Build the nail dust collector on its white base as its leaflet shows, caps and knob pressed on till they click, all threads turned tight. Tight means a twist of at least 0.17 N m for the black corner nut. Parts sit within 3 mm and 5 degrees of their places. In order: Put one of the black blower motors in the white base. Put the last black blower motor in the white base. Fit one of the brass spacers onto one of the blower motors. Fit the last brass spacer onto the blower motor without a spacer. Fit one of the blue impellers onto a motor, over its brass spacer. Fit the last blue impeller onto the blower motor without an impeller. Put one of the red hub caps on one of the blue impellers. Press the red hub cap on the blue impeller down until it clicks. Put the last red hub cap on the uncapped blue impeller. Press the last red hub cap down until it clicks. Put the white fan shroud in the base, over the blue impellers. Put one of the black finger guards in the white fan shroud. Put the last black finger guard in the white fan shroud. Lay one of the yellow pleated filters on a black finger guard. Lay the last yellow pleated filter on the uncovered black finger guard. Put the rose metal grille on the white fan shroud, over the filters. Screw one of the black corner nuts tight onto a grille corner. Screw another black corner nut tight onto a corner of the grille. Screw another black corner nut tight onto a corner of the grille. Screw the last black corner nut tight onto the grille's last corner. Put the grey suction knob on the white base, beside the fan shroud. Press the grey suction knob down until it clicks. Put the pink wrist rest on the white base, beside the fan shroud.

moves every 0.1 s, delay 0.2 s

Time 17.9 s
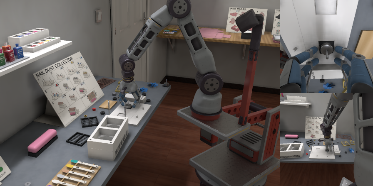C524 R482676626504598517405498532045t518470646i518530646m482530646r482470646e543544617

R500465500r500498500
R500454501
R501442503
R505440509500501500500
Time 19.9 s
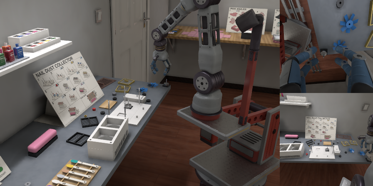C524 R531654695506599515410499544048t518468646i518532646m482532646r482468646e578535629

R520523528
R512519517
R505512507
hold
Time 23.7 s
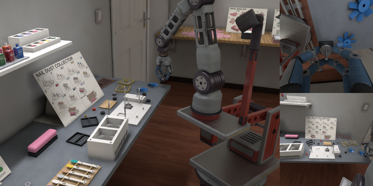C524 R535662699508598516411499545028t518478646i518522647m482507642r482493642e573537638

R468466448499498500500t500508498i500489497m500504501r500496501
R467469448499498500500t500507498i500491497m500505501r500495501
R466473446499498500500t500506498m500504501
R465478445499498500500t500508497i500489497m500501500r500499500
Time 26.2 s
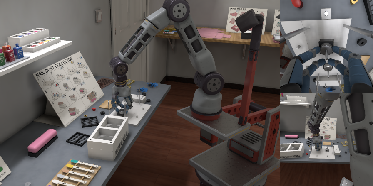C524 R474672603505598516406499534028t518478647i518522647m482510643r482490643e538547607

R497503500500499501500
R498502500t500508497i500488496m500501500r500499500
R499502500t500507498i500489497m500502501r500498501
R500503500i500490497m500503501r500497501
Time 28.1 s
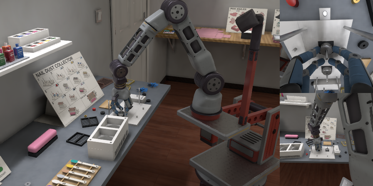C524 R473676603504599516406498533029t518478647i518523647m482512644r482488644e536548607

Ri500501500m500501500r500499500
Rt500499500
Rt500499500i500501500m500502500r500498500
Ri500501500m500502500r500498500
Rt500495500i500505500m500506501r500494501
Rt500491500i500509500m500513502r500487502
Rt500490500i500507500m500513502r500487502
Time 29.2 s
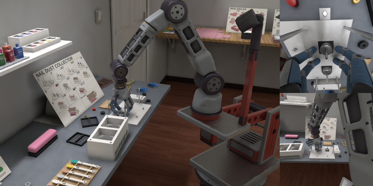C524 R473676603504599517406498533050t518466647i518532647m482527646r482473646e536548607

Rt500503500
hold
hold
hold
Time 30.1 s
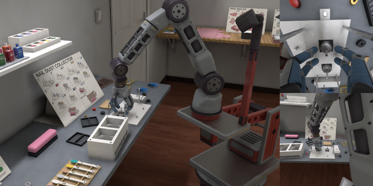C524 R473673603504599517406498533044t518470647i518530647m482530647r482470646e538547607

R500482500
R500490500
R500496500
hold
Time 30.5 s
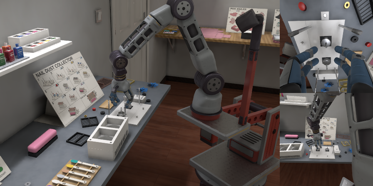C524 R473664603504599516406498533044t518470647i518530647m482530647r482470646e543544608

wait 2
Rt500498501i500502501m500502500r500498501
Rt500487503i500513503m500513502r500487503
Rt500476503i500528503m500528503r500472503
Rt500465500i500537500m500534501r500466501
Rt500471497i500530497m500531497r500470497
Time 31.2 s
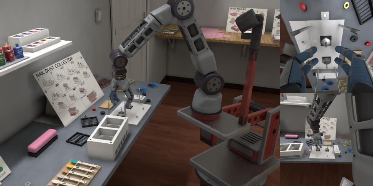C524 R473663603504599517406498533053t518465648i518534648m482534648r482466648e543544609

hold
Rt500492498
Rr500497499
hold
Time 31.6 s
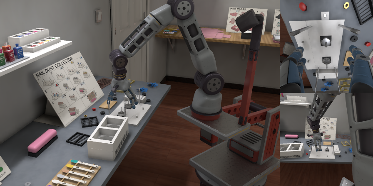C524 R473663603504599517406498533126t518429647i518572648m482571648r482429648e543544608

hold
R500497500t500505500i500497500m500497500r500504500
R499494500t500509500i500494500m500493500r500507500
R498491502500502500500t500511500i500491500m500490500r500509500
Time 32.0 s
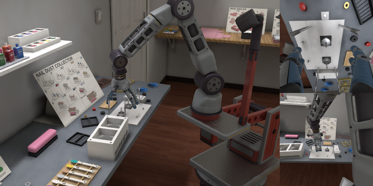C524 R473663603504599517406498533126t518425647i518573647m482574647r482426647e543544608

R496490504500505499500t500510500i500490500m500490500r500510500
R493491507500509499500t500508500i500490500m500490500r500510500
R488495509501513500500t500506499i500490499m500490499r500510499
R486498512501516500500t500505499i500490499m500489499r500511499
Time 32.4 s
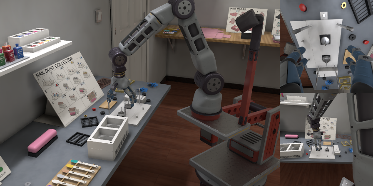C524 R473660603505599516407499536110t518438647i518563647m482563647r482437647e544544609

R484501514501518500500t500505500i500490500m500489500r500511500
R482503515501520499500t500507500i500490499m500489498r500511497
R481505514501521499500t500508500i500489495m500489494r500511493
R481506511501522499500t500508500i500489490m500489489r500511489
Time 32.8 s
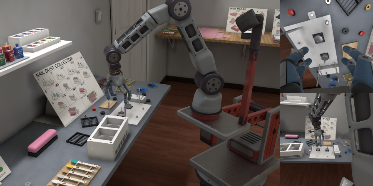C524 R467659608509598516416499554089t518446646i518550647m482550646r482451646e540546611

R483505508501522500500t500508497i500490487m500490487r500510488
R483505505501522500500t500508492i500491489m500491490r500510491
R483505503500522500500t500509489i500491493m500491495r500510495
R483506500500522499500t500509488i500490498m500490499r500510499
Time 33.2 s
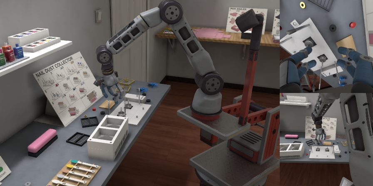C524 R460661612514598513436499577063t518456646i518535637m482534636r482466635e531550612

R484506498500522499500t500509492i500490500m500493500r500505500
R485506496500522499500t500508496i500495500m500495500r500505500
R485506495500522499500t500507499i500495500m500496500r500504500
R485505494500522499500t500506500
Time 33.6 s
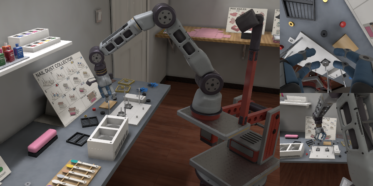C524 R454663612519598508462499593039t518469632i518524631m482523631r482477631e524555613

R484506493501522499500t500505500m500498500
R485505492500522499500t500502500
R485506491500522500500t500504498i500494497m500494497r500506497
R486505491500522500500t500501500i500500499m500499500r500501500
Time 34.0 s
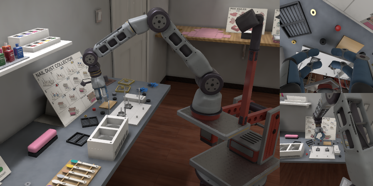C524 R448665610522598502492499600027t518477631i518519631m482520631r482481631e517561614

R486505490500522499500t500501500i500499500m500499500r500501500
R486506490499522499500t500502500i500503501m500502501r500497501
R486506490499522500500t500502500
R486506490500522500500
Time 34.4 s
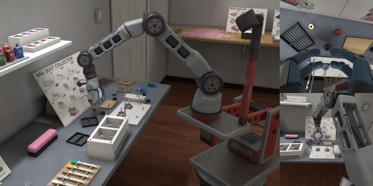C524 R442667606523597496523499597022t518479630i518517630m482517630r482483630e513565614

R486505489500522499500
R486505489499522499500
R486505490499522500500
R487506490499521500500
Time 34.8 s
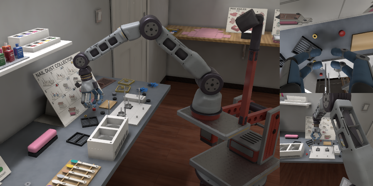C524 R436669602521597489551499586022t518481630i518519630m482518630r482481630e509569614

R488507491499520500500
R490507491499518500500
R491506493500515500500
R492508494500512500500
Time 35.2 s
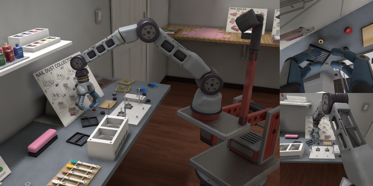C524 R431672597517597482574500567022t518481630i518519630m482518630r482481630e506573614

R494509496500510500500
R497508497499506500500
R499506498499503500500
R499504500
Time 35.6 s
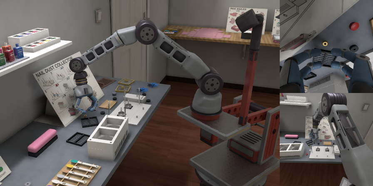C524 R428675595514597479585499553022t518481630i518519630m482518630r482481630e504575613

hold
hold
hold
hold
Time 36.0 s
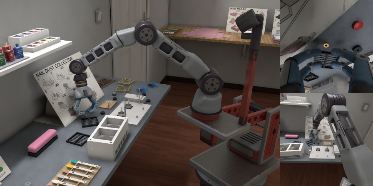C524 R427677595513596477586500550022t518481630i518519630m482518630r482481630e504575613

R499501500501504500500
R498502501501508500500
R498503501501507500500
R499504501500504500500
R500506500
R500506500
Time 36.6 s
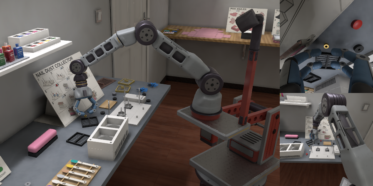C524 R426677595512597477590500544022t518481630i518519630m482518630r482481630e504575614

R500506500
R500506500
R501506500
R501506500
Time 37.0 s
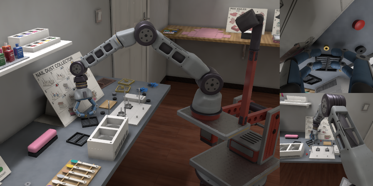C524 R426679595511597477590500543022t518481630i518519630m482518630r482481630e503576614

hold
hold
hold
hold
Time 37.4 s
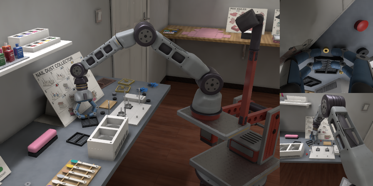C524 R427682595512597477590499543022t518481630i518519630m482518630r482481630e503577614

Rt500502500i500499500m500499500r500502500
Rt500505500i500495500m500495500r500505500
Rt500505500
Rt500504500i500495500m500495500r500505500
Rt500503500i500495500m500495500r500505500
Ri500495500m500495500r500505500
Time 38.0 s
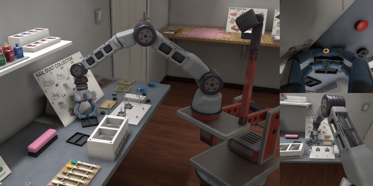C524 R427682595511597477590500543013t518486630i518515630m482514630r482485630e503577614

Rt500503500i500498500m500495500r500505500
Rt500498500i500501500m500495500r500505500
Rm500495500r500505500
Rt500501499i500498499m500499499r500501499
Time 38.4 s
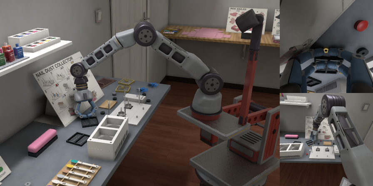C524 R427681595511597477590500543009t518488631i518512631m482508630r482491631e503577614

Rt500504499i500494498m500497498r500503498
Rt500505498i500493497m500496497r500504497
Ri500495498m500497498
Rr500503498
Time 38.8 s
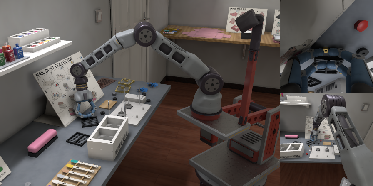C524 R427682595511597477590500543008t518487630i518511630m482506630r482493630e503577614

hold
hold
R500493500
R501484500
R505472500
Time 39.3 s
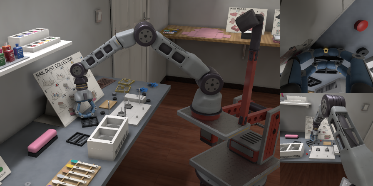C524 R427681595511597477590500543008t518488630i518511630m482506630r482494630e503577614

R512464500t500503499r500502499
R524457499t500502499i500496498m500499499
R534456499
R544459498
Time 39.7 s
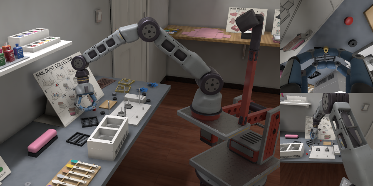C524 R430670595511597477590500543008t518488631i518511631m482506630r482493630e507571614

R550464498m500498499
R555473498
R557482498t500503498m500497499
R558495498t500504498i500495497m500496498r500503498
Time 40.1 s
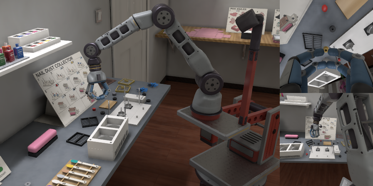C524 R448654594511597477590500543008t518488631i518511631m482507630r482493630e524555614

R556507498i500494497r500504498
R543522498t500503498i500496498m500498499r500502499
R527531499i500495498m500497499r500503499
R512531500i500496498m500498499r500502499
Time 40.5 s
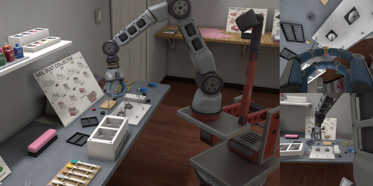C524 R470654593511597477590500543007t518488631i518511631m482506629r482494630e542544615

R505523500
R501512500t500503499
hold
hold
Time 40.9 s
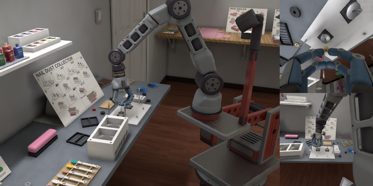C524 R475665593511597477590500543007t518488631i518511631m482506630r482493630e541545614

R499500500
hold
hold
hold
R499501502499500502500
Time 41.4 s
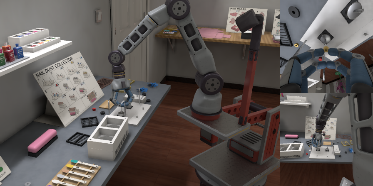C524 R475665593511597477590500543007t518488631i518511631m482506630r482493630e541545614

R498502503497500503500
R497502504496500504500
R498503503
hold
R500503500
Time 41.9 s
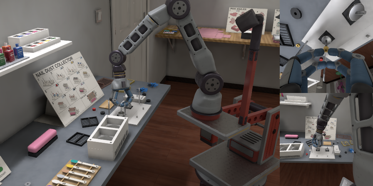C524 R474666594508596474590504543007t518488631i518511631m482506630r482493630e541545615

R501503500
R500504500
R500504500
R500505500
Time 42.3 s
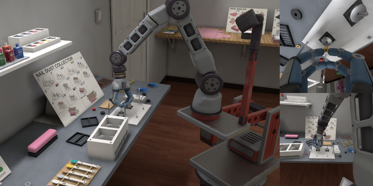C524 R474667594507596473590505543007t518488631i518511631m482506630r482493630e541545616

R500505500
R500505500
R500505500
R500506500
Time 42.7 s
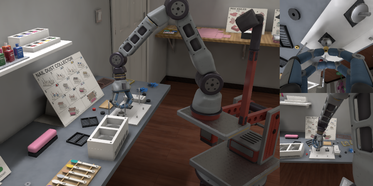C524 R474669594508596473590505543007t518488631i518511631m482506630r482493630e539545615

R500506500
R500505500
R500505500
R500506500
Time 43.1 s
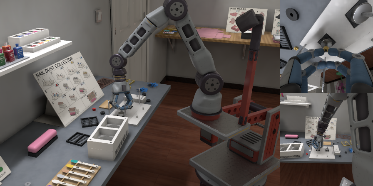C524 R474671594507596473590505543007t518488631i518511631m482506630r482493630e538546615

R500506500
R500505500
R500505500
R501505500
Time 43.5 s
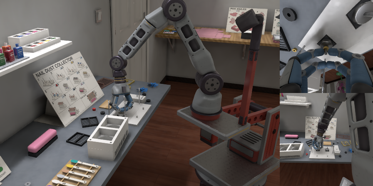C524 R474673594507596473590505543007t518488631i518511631m482506630r482493630e537547615

R501505500
R500503500t500503497i500497499
R500500500
hold
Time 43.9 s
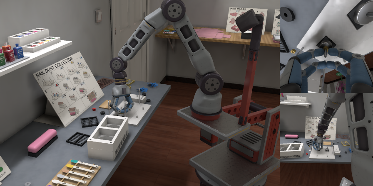C524 R474675594507596473590505543007t518488631i518511631m482506630r482493630e536548615

hold
hold
hold
hold
